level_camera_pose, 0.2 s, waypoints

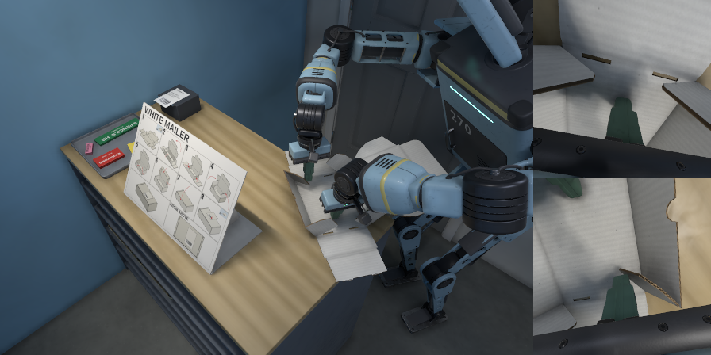R 115 783 790, 3 100 -9, -97 0 -26, 0. L 185 819 669, -7 97 24, -97 -1 -25, 0. Base. Camera 836, -1 71 71, 100 2 0
R529696447503600491403500474000 L546705417493597524403499475000 B500500500

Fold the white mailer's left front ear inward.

R531691450503600491403501474012 L547706417493597524403499475000
